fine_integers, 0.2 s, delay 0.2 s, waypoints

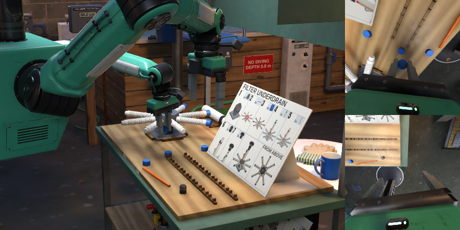R 459 -351 355, 0 0 -100, 0 -100 0, 110. L 597 96 129, 10 4 -99, -99 -12 -10, 26. Base. Camera -312 -1423 698, 51 82 -28, 85 -53 -1
45948,-35079,35467,31414,2,-37,11000,59733,9581,12885,-22853,20157,-715,2631,0,0,0

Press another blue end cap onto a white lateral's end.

45963,-35175,35431,31423,2,-19,11000,68390,8535,9724,-16757,18346,3712,0,11,-42,3
